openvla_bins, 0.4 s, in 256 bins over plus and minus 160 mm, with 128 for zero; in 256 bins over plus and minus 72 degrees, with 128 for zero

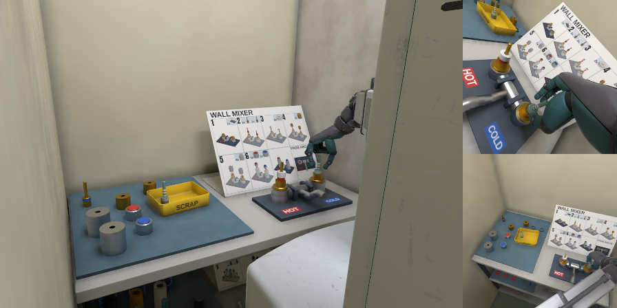R 286 32 1048, -2 96 28, -82 -18 54, 29, tips 15 25 122, 24 69 123, 6 69 122, -9 32 78, -18 32 70. Base. Camera 433, 2 -96 -28

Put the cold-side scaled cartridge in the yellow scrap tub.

128 141 131 128 128 128 57 128 130 127 128 128 128 128 128 128 128 128 128 128 128 128 128 128 128
